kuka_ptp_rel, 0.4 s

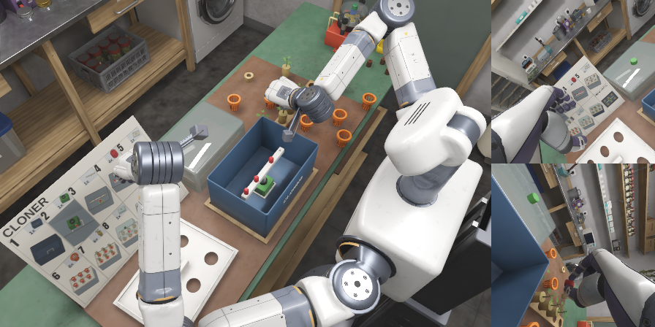R joints 125 37 -112 133 60 -99 80, 482 -190 204, 22 -51 -83, 97 7 21, 2, tips 16 35 124, 16 59 125, 7 45 63, -10 43 56, -22 41 51. L joints 98 57 -54 104 82 -101 34, 520 280 337, 0 0 -100, -99 17 0, 59, tips 15 -10 124, 21 -85 126, 4 -84 125, -12 -85 122, -27 -87 109. Torso joints 643. Base. Camera 105 510 1022, 33 -46 -82, -82 -58 -1

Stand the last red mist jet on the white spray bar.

R: PTP_REL {A1 5.71, A2 -17.05, A3 0.81, A4 -0.43, A5 12.45, A6 0.13, A7 -1.11}
R: GRIP(0.5)
L: PTP_REL {A1 -0.06, A2 0.08, A3 0.01, A4 0.07, A5 0.01, A6 0.05, A7 0.00}
L: GRIP(60.0)
